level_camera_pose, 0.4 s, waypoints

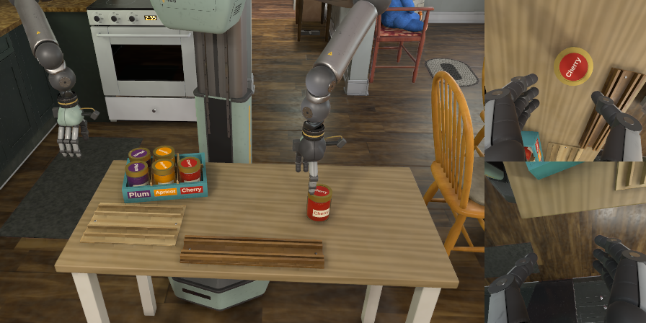R -557 764 1280, 0 100 -1, -11 -1 -99, 91, tips 0 -55 145, 23 54 146, 0 53 147, -23 54 147. L 183 764 1071, 0 100 5, 4 5 -100, 85, tips 0 52 145, 23 -51 147, 0 -51 147, -23 -51 147. Base. Camera 1703, -1 55 84, 100 2 0
R361691570500600499489499401091t500500500i500500500m500500500r500500500 L546691518500600505504505400085t500500500i500500500m500500500r500500500 B500500500

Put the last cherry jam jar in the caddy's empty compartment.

R361691570500600499489499401092 L554691515500600504499504400086i500499500
